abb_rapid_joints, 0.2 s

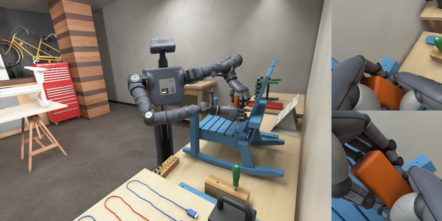R joints 55 -1 -68 78 29 -23 103, 546 285 354, -13 96 -24, 99 14 1, 0, tips 22 43 120, 23 59 119, 3 57 126, -13 82 121, -28 83 109. L joints 121 55 -115 114 71 -67 67, 552 239 400, 2 2 -100, -100 -7 -2, 36, tips 4 -21 123, 22 -69 125, 6 -77 126, -13 -74 122, -27 -69 109. Torso joints 719. Base. Camera 1236 -391 664, -91 29 -30, 33 94 -7
T_ROB_R: MoveAbsJ [54.9,-1.3,-68.1,78.3,28.8,-23.5,102.7], vmax, fine, tool0;
T_ROB_R: g_MoveTo 0.0;
T_ROB_R: Set_thumb [21.8,42.9,119.6];
T_ROB_R: Set_index [22.7,58.8,119.4];
T_ROB_R: Set_middle [3.0,56.8,126.0];
T_ROB_R: Set_ring [-12.5,81.5,121.3];
T_ROB_R: Set_little [-27.7,82.8,109.1];
T_ROB_L: MoveAbsJ [120.8,54.9,-114.7,113.8,71.3,-67.0,66.9], vmax, fine, tool0;
T_ROB_L: g_MoveTo 36.4;
T_ROB_L: Set_thumb [4.3,-21.4,123.2];
T_ROB_L: Set_index [22.2,-68.8,125.0];
T_ROB_L: Set_middle [6.4,-76.7,125.5];
T_ROB_L: Set_ring [-13.2,-74.0,122.1];
T_ROB_L: Set_little [-27.0,-68.9,109.3];
Set_torso [718.9];
Set_base [0.0,0.0,0.0];

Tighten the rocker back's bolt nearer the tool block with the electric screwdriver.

T_ROB_R: MoveAbsJ [56.8,-0.2,-70.1,77.4,32.8,-21.6,101.7], vmax, fine, tool0;
T_ROB_R: Set_thumb [22.4,67.4,107.3];
T_ROB_R: Set_index [21.5,44.9,114.1];
T_ROB_R: Set_middle [3.9,47.3,122.6];
T_ROB_R: Set_ring [-12.6,81.3,121.2];
T_ROB_R: Set_little [-27.4,82.5,108.8];
T_ROB_L: MoveAbsJ [120.0,54.7,-115.4,113.6,70.5,-67.5,68.9], vmax, fine, tool0;
T_ROB_L: g_MoveTo 20.8;
T_ROB_L: Set_thumb [16.3,-50.4,115.2];
T_ROB_L: Set_index [20.2,-55.8,121.0];
T_ROB_L: Set_middle [4.4,-63.6,122.5];
T_ROB_L: Set_ring [-12.1,-68.9,121.0];
T_ROB_L: Set_little [-27.1,-68.7,109.3];
Set_torso [718.0];
